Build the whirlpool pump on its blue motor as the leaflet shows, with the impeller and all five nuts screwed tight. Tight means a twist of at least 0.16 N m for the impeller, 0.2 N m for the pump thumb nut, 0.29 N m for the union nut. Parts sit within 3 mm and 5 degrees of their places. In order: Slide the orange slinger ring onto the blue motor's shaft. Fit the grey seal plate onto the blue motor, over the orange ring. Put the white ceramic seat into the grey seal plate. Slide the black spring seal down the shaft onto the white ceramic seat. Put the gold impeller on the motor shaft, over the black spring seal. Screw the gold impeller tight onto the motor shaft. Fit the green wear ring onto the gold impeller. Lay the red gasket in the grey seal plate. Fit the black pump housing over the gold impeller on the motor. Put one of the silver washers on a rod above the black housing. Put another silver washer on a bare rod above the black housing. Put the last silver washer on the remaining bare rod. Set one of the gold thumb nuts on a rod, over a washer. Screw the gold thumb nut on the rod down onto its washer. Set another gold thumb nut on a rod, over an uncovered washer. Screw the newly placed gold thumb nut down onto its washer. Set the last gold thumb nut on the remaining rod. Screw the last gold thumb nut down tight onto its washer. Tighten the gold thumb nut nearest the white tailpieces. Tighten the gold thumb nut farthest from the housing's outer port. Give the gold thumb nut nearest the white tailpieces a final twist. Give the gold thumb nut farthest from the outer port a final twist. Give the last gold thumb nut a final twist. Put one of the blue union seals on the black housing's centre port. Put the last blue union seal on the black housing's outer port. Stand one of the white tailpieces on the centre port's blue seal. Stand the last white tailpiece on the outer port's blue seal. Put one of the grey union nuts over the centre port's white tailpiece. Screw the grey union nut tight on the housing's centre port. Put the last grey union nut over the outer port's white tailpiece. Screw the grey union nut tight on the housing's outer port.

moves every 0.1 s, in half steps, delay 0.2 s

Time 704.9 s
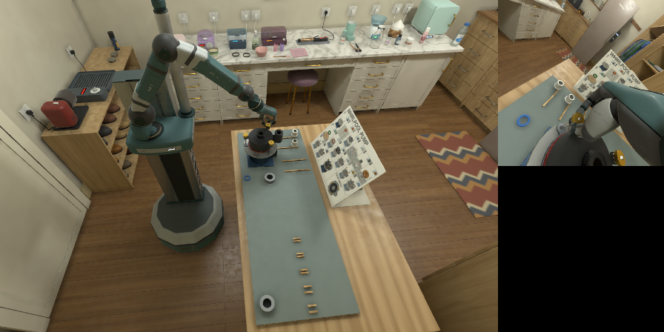C552 R525712491500600500599500510010t516530624i516565625m506544569e426607477

hold
hold
Rm500500497
hold
hold
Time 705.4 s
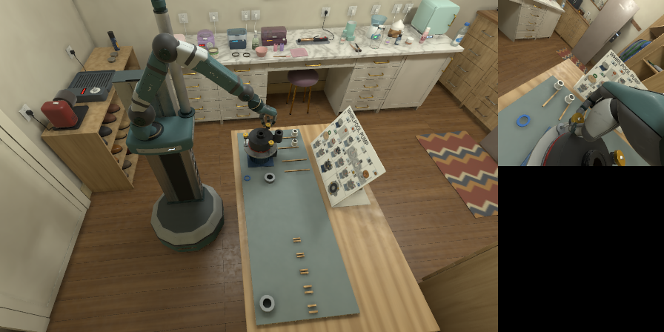C552 R525712491500600500599500510010t516530624i516565625m506544565e426607477

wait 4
Rt501507498i501493498m500500501
Rt500496500i500504500m500500502
Rt498495500i502505500m500500503
Rt493497500i507503500m500500503
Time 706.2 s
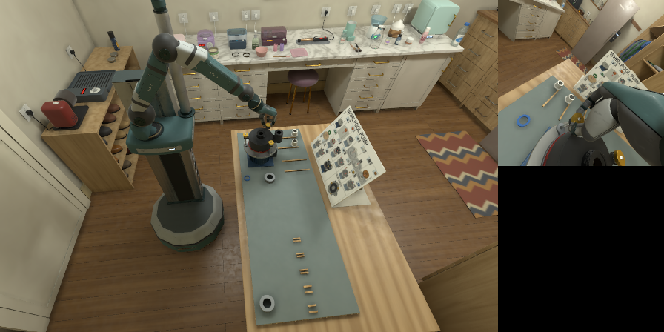C552 R525712491500600500599500510010t516530624i516565625m506544563e426607477

Rt488502500i512498500
Rt485507500i513493500m500500502
Rt490508500i509492500
Rt499510500i502491499m500500502
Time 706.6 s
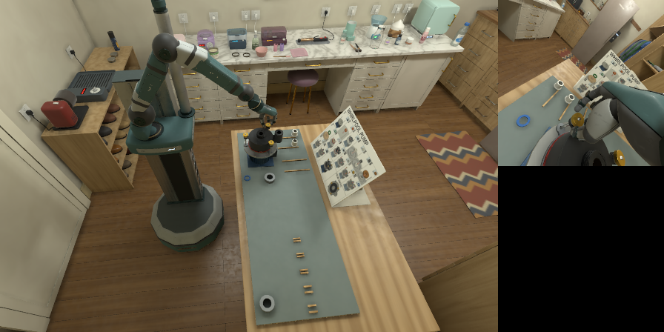C552 R525712491500600500599500510015t509526624i523568625m506544566e426607477

Rt508513499i495488497
Rt511514498i492487496
Rt513509499i494492497
Ri494492497
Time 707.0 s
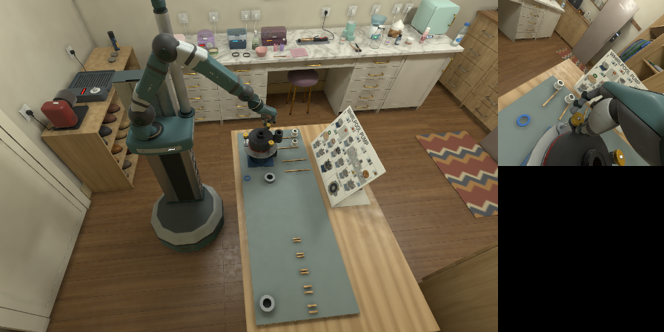C552 R525712491500600500599500510000t501535624i530557624m506544568e426607477

Rt513509498m500500501
Rt514510497i494492496
Rt515511496i494492496
Rt515512496i493492496
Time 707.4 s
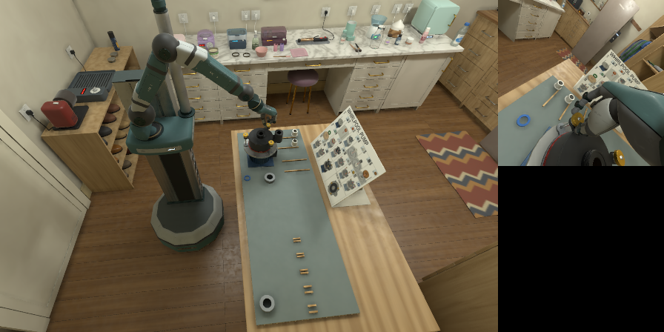C552 R525712491500600500599500510003t503534624i527558624m506544569e426607477

R502500496t512514495i494491496
Ri495491496
Rt506513495i497491497
Rt498494501i496507501
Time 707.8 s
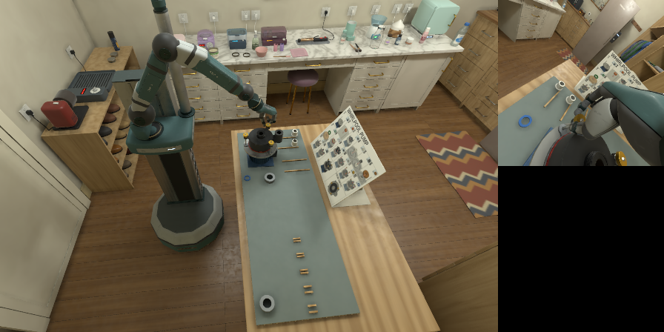C552 R525712492500600500599500511003t517534624i519559624m506544569e426607477

Rt497490501i497510501
Rt496489501i498509501
Rt493494500i504504500
Rt488500500i511499500
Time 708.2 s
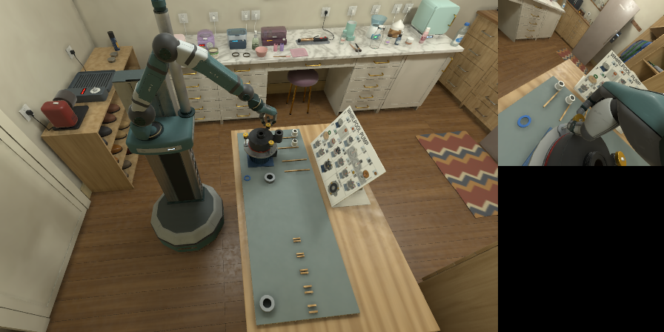C552 R525712492500600500599500510009t520531624i515565625m506544570e426607477

Rt484505500i515495500
R499500501t485508500i513493500
Rt494509500i505492500
Rt504512499i497489498
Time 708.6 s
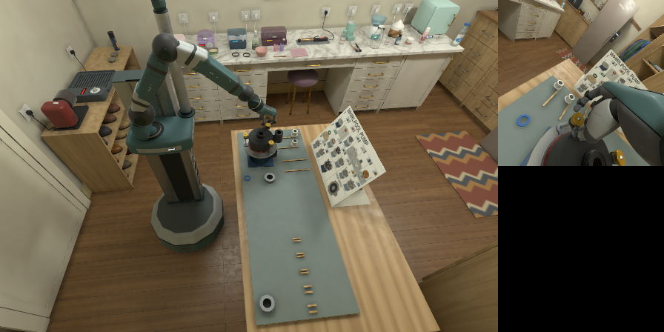C552 R525712491500600500600500510012t504528624i528566625m506544570e426607477

Rt511514498i493486496
R500500497t514510499i494490497
hold
hold
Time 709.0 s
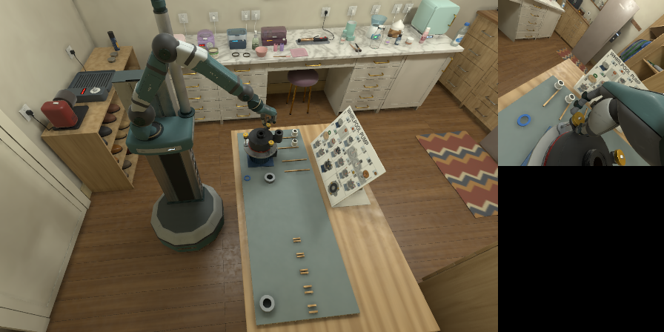C552 R525712491500600500599500510000t501535624i529557624m506544570e426607477

Ri495492497
R503500500
Rt509511497
Ri496492496
hold
Rt509512497
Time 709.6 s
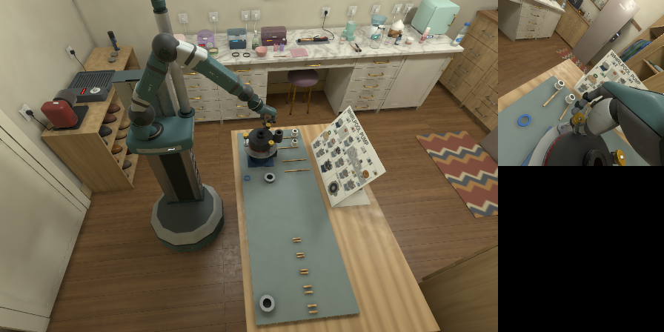C552 R525712491500600500599500510004t507532625i526558625m506544570e426607477

Rt506514496
Rt502509497i498496498
Rt497501499i501504500
Rt496497500i503507501
Rt499496500i501508501
Rt504496500i496507501
Rt509496500i492505500
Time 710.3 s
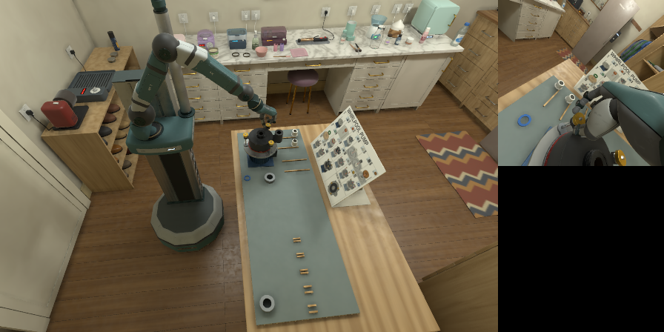C552 R525712491500600500599500510006t506531624i526561624m506544570e426607477

Rt510497500i491503500
Rt499500500i501500500
Rt501499500i496500500m500500503
Rt502499500m500500505
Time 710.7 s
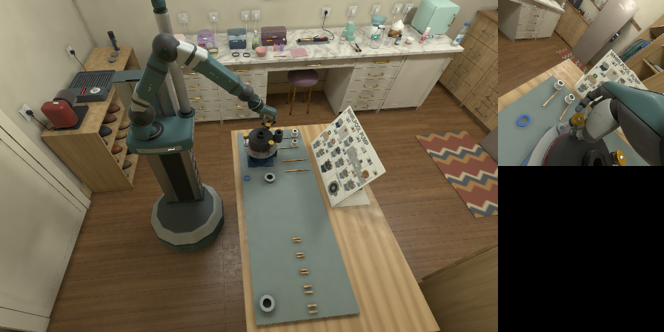C552 R525712491500600500599500510015t510527624i521569625m506544570e426607477

Rt504497500i495501500
Ri498501500
hold
Ri499500500
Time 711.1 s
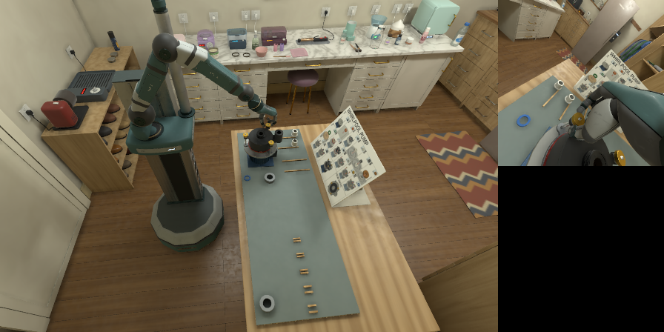C552 R525712491500600500599500510017t514525624i516570625m506544574e426607477

R500502500
hold
hold
hold
Rt501505500i500496500
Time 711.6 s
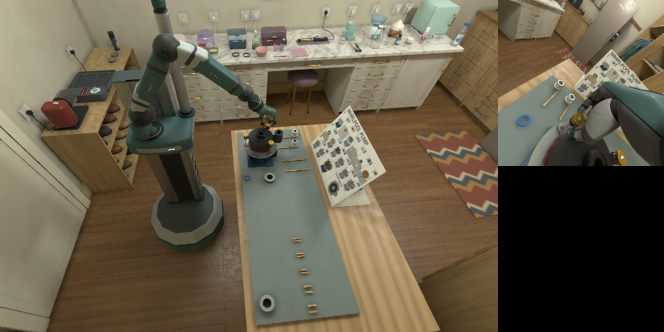C552 R525712491500600500599500510019t515523624i515570625m506544574e426607477

hold
Rt500505500i500496500
Rt500504500i500496500
Rt500504500i500496500
Rt500501500i500499500
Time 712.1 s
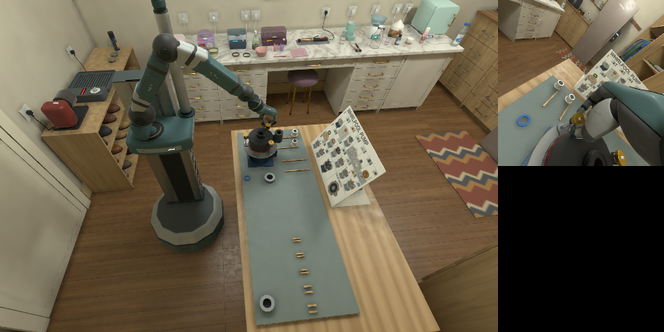C552 R525712491500600500599500510013t515528624i515567625m507544574e426607477

Rt501505499i501495499m500500498
Rt501509497i502491497m500500497
Rm500500497
Rt501510497i501490497m500500497
R499498499m500500497
Rt500510498m500500497
Ri501490498m500500497
Rt500511497m500500497
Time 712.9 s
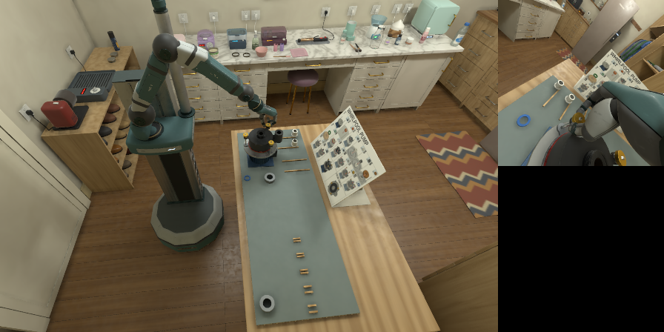C552 R525712491500600500599500510010t516530624i516565625m507544570e426607477

Ri501489497m500500497
Ri501488497m500500497
Rt501511497m500500497
Rt501513496i502487496
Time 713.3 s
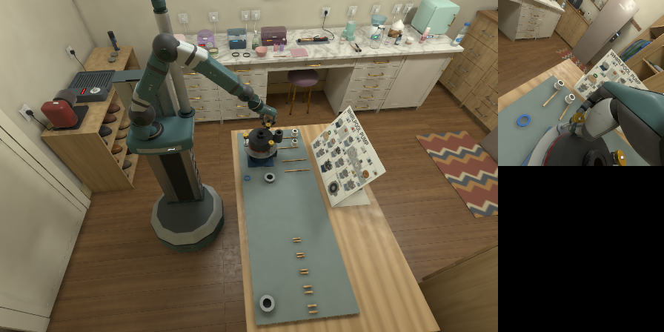C552 R525712491500600500599500510009t515530624i516565625m507544566e426607477

Rm500501498
hold
hold
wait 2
Rt501507498i501493498m500500501
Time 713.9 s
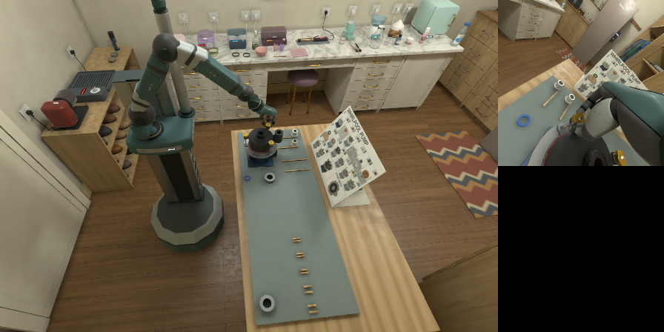C552 R525712491500600500599500510010t516531624i516565625m507545562e426607477

Rt500496500i500504500m500500502
Rt498495500i501505500m500500503
Rt493497500i507503500
Rt488502500i512498500m500500502
Rt486506500i514494500m500499502
Rt490508500i509492500
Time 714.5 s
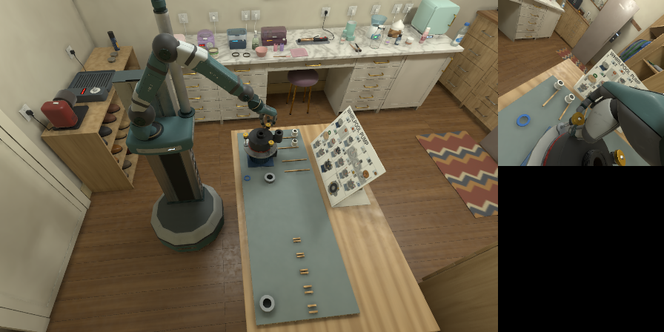C552 R525712491500600500599500510016t511526624i520569625m507545565e426607477

Rt498510500i501491499m500500502
Rt507513499i495488497
Rt511514498i492486496
Rt513509499i494491497m500500501
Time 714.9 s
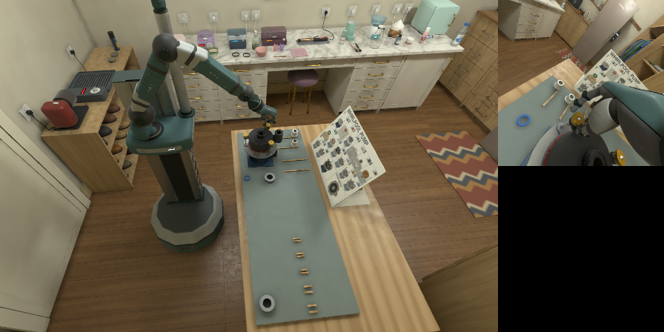C552 R525712491500600500599500510004t500534624i531561625m507544567e426607477

hold
Rt513509498i495491496
Rt514510497i495491496
Rt515511496i494491496
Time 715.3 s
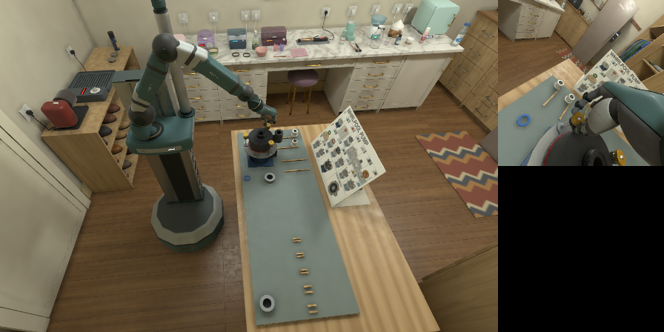C552 R525712491500600500599500510002t502535625i527559625m507545569e426607477

Ri494491496
Rt512514495i494490496
Rt511515495i495490496
Rt506514495
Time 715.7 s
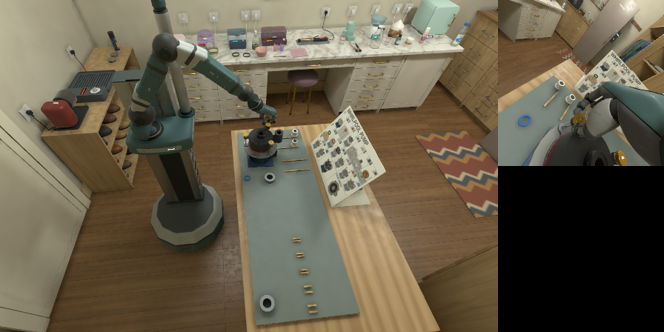C552 R525712492500600500599500510006t512532625i521560625m507545569e426607477

Rt498495501i496506501
Rt497490501i497509501
Rt496489501i498509501
Rt493494500i504504500
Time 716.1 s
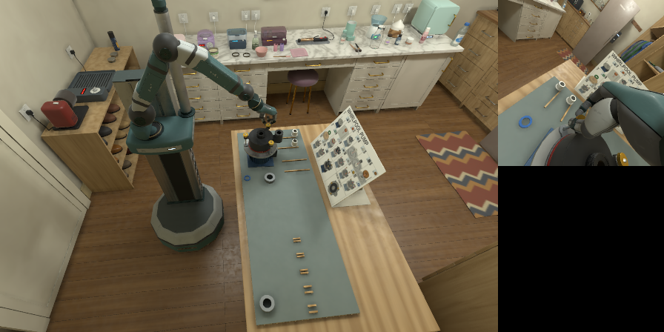C552 R525712492500600500599500511004t520534623i516563625m507545569e426607478

Rt488500500i510500500
Rt484505500i514495500
R499500501t486508500i513493500m500500501
Rt494509500i506492499
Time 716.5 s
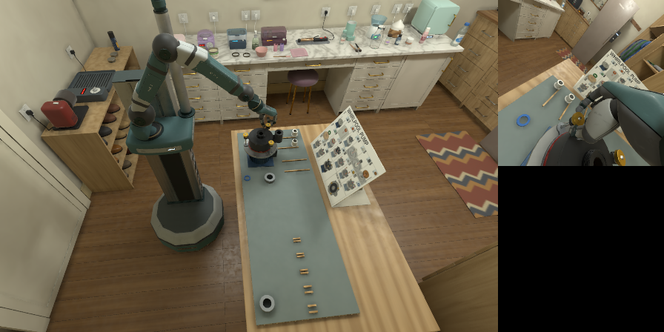C552 R525712491500600500600500510016t513526624i520569625m507545569e426607477

Rt504511499i498489498
R500500500t510514498i492486496
R501500499t513510499
Ri495492497
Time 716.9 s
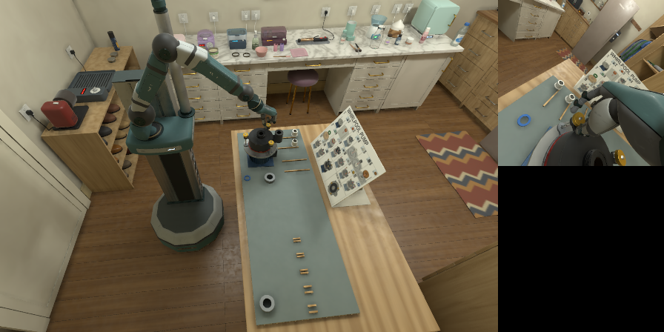C552 R525712491500600500599500510002t501535624i529558624m507545570e426607477

Rt512510499i496492497
Rt512511498
Ri496492497
Rt510512497
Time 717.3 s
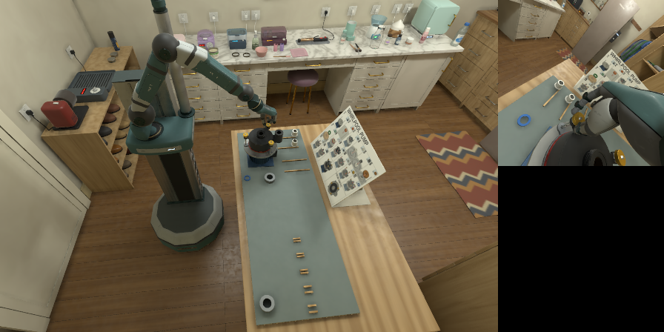C552 R525712491500600500599500510003t504533625i527558625m507545570e426607477

Ri495492497
hold
Rt509513497
Rt506515496i497490496
Rt503509497i499496498
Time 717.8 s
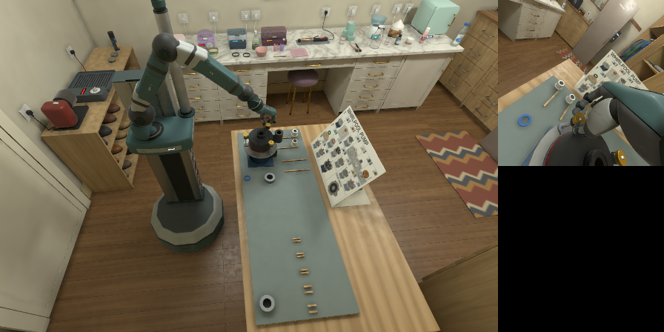C552 R525712491500600500599500510005t507532625i524559625m507545570e426607477

Rt499501499i502504500
Rt498497499i503507500
Rt500497500i501507501
Rt503496500i496506501
Rt508497500i492504500
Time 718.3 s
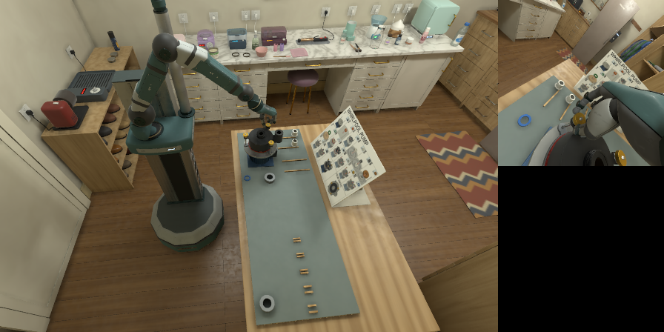C552 R525712491500600500599500510009t506530624i525563625m507545570e426607477

Rt509497500i491503500
Rt499500500i501500500
Rt501499500i498500500m500499503
Rt502499500i497499500m499499505
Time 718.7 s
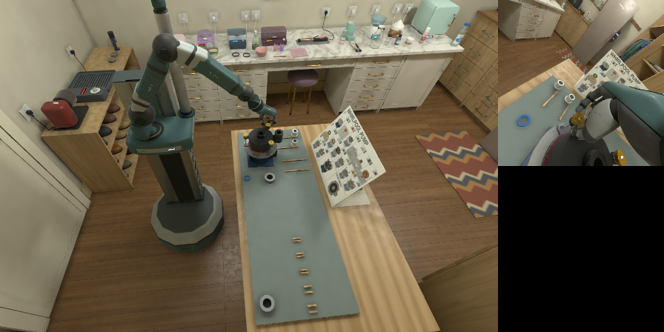C552 R525712491500600500599500510015t512527624i518569625m507545570e426607477

Rt504497500i495501500
Ri498501500m500500502
R500498500
hold
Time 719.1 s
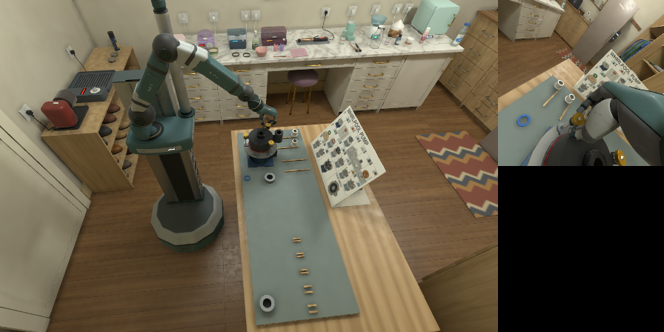C552 R525712491500600500599500510016t514525624i516569626m506544574e426607477

hold
Rt501503500i500497500
Rt501506500i500494500
hold
Rt500505500i500494500
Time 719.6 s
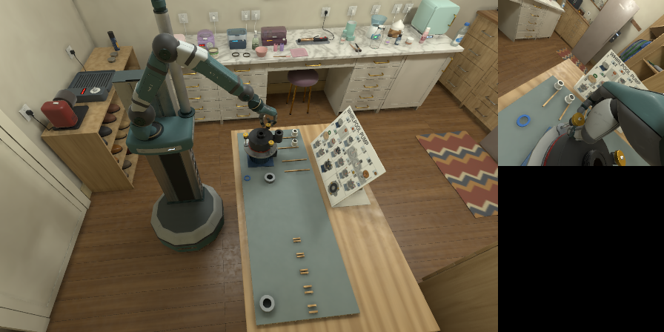C552 R525712491500600500599500510018t515524624i515570626m507544574e426607477

Rt500504500i500499500
Rt500503499i501495499
Rt500507498i501491497m500500497
Rt501510497i502486496
Rt501511497m500500497
Rt501512496i502487496m500500497
Rt501512497m500500497
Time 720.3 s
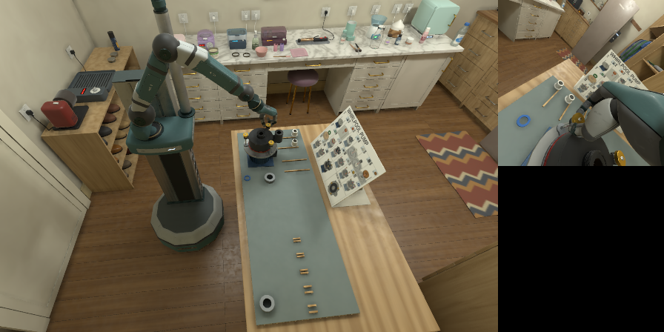C552 R526712491500600500599500510010t515530624i515565626m507544573e426607477

Ri502486496m500500497
Rm500500497
Rm500500497
Ri501486496m500500497
Rm500500497
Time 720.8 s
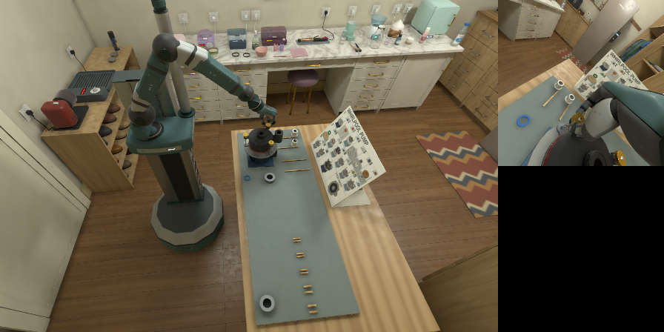C552 R526712491500600500599500510009t516530624i516564626m507544567e426607477

hold
hold
R499498499501502501500m500501498
hold
R499500499500500500500
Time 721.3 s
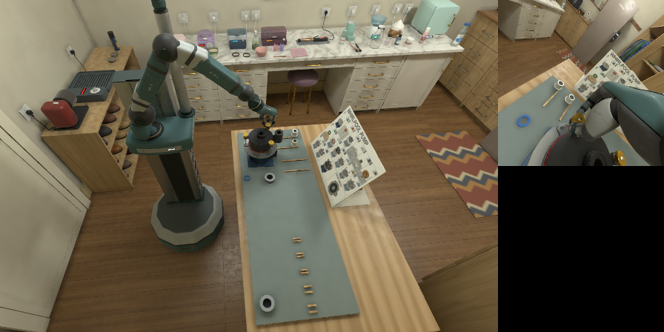C552 R526712491500600500599500510009t516530624i515564626m507544564e426607477

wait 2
Rt501510497i502490497m500500501
Rt500498500i500502500m500500502
Rt499495500i500505500m500500503
Rt495496500i504503500
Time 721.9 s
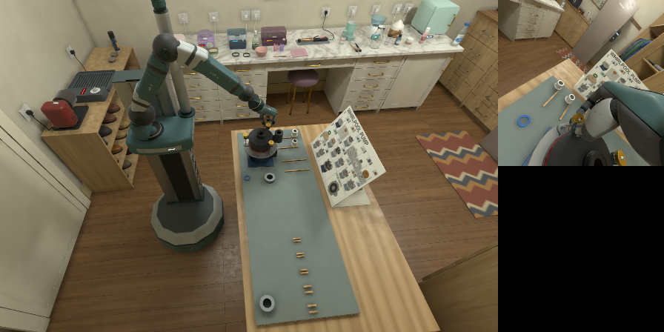C552 R526712491500600500600500510010t515530624i515565626m507545563e426607477

Rt489500500i510500500m500500502
Rt486505500i514495500m500499502
Rt488507500i512493500
Rt496509500i504492499m500500502
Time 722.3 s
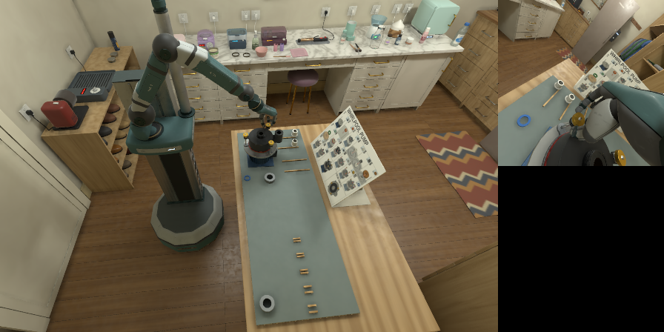C552 R525712491500600500600500510015t508527624i522568626m507545566e426607477

Rt505512499i497489498
Rt511514498i493486496
Rt513510499i494490497
Rm500500501
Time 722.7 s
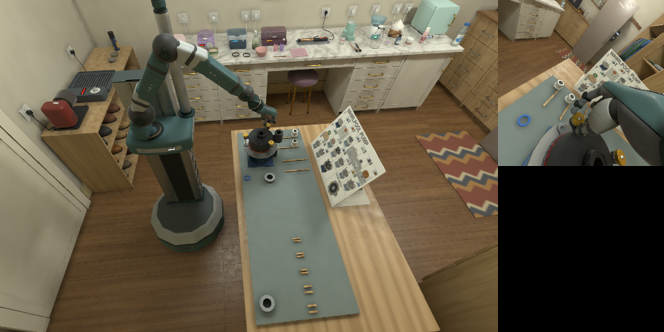C552 R525712491500600500600500509002t501535624i528558625m507545568e426607477

Rt513510498
Ri495491496
Rt512512496i494491496
Rt511513496i494491496
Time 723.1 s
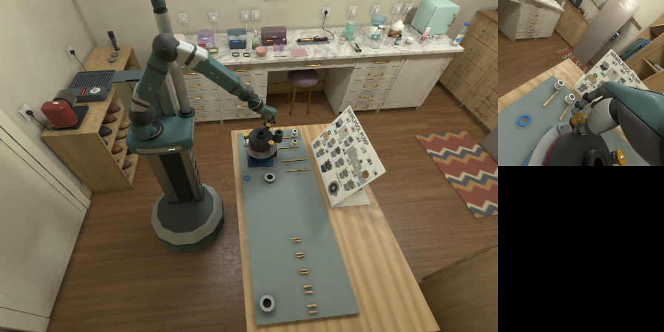C552 R525712491500600500600500510004t504533625i526558625m507545569e426607477

Rt511514495i494490496
Rt512514495
Ri496490496
Rt499496500i496505500
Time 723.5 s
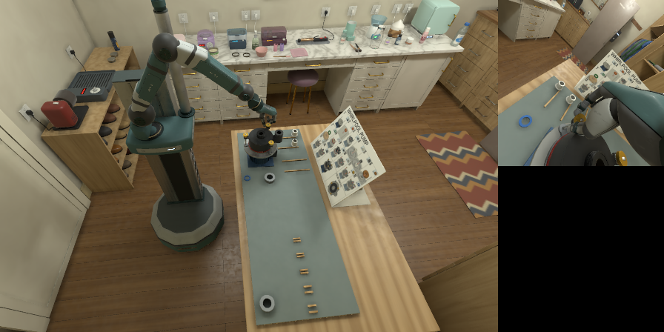C552 R525712492500600500599500510005t514532625i520560625m507545569e426607477

R499498487t496491501i497508501
Rt496490501i498509501
Rt494494500i502504500
R500500500t490499500i508500500
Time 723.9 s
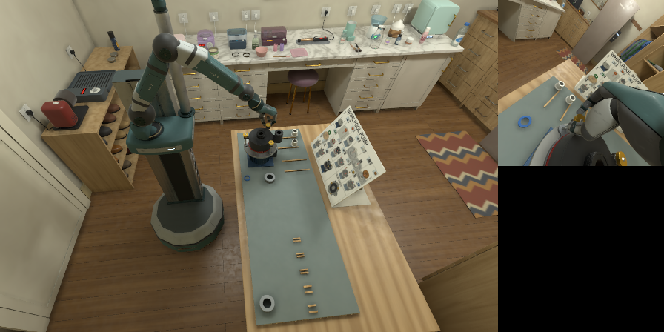C552 R525712492500600500600500510009t518531624i515564625m507545569e426607477

Rt486504500i513496500
Rt486507500i513494500
Rt493508500i508493500
Rt502510500i500490499
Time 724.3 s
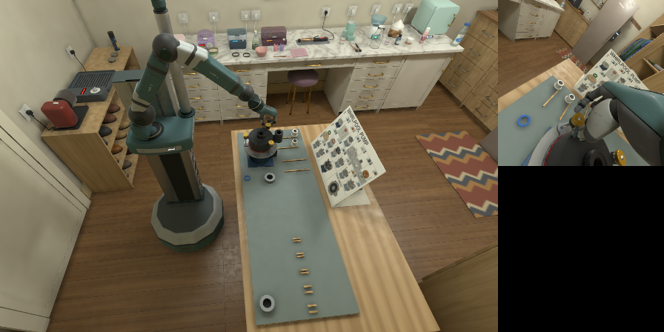C552 R525712491500600500600500509013t504528624i525566626m507545569e426607477

Rt509513499i494487497
Rt512514498i493486496
Rt513510499i495491497
hold
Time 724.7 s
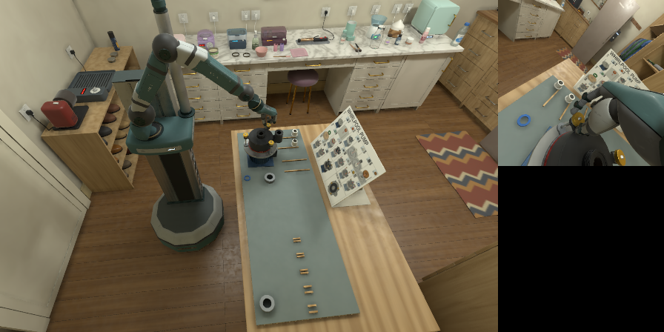C552 R525712491500600500600500509002t501535625i528557625m507545569e426607477

Ri495491496
R500500500t512510498i495491496
hold
Ri496491496
Rt510512496i496491496
